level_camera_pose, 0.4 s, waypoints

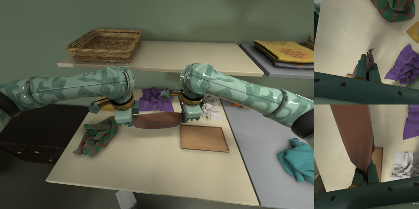R 108 398 306, -1 99 10, -11 -10 99, 7. L -106 395 285, 0 99 11, -10 -11 99, 5. Base. Head 6 46. Camera 1406, 0 72 70, 100 0 0
R527600327499599510489490599007 L474599321500599511490489599005 B500500500 E500500

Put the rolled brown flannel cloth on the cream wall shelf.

R538562334498598521489479597007 L484561328498598522490478597003
